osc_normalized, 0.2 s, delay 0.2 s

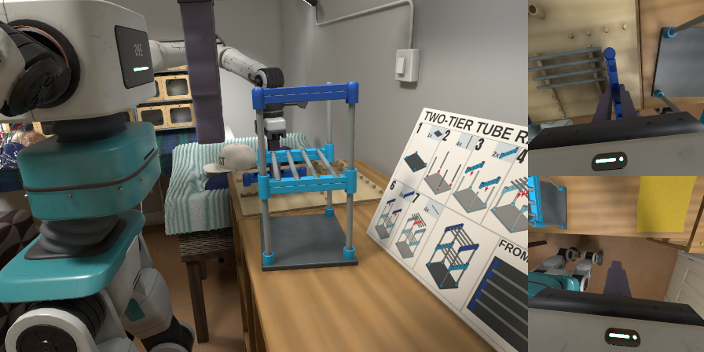R 299 -366 341, 0 -1 -100, 0 -100 1, 0. L 401 254 82, 1 0 -100, 11 -99 0, 17. Base. Camera 333 -706 406, 4 95 -32, 100 -6 -6

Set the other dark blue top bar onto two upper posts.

[0.000, 0.000, 0.000, 0.000, 0.000, 0.000, 0.99, 0.011, -0.014, 0.276, 0.000, 0.000, 0.000, 1.00, 0.000, 0.000, 0.000]
